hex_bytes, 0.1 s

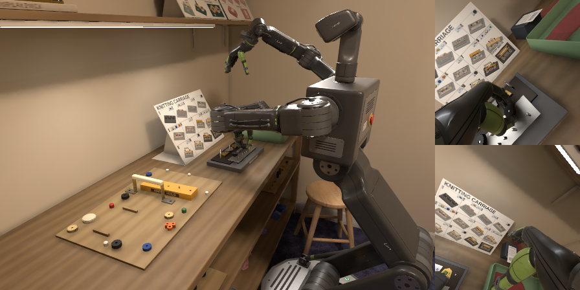R 90 189 1438, 0 100 0, -80 0 59, 96, tips 15 -12 123, 21 106 124, 4 106 125, -13 107 122, -28 104 102. L 120 523 1306, 0 100 -1, 75 -1 -67, 18, tips 16 -29 124, 24 -62 125, 6 -62 125, -9 -40 59, -21 -40 53. Base. Camera 574, -1 37 93, 100 1 0

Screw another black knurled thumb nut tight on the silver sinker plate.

80080080080080080000080080080080080080080080080080080080080080080080080080080580397DF808008008007FA7EE80C8008008008008008007FC7F37F3800800800
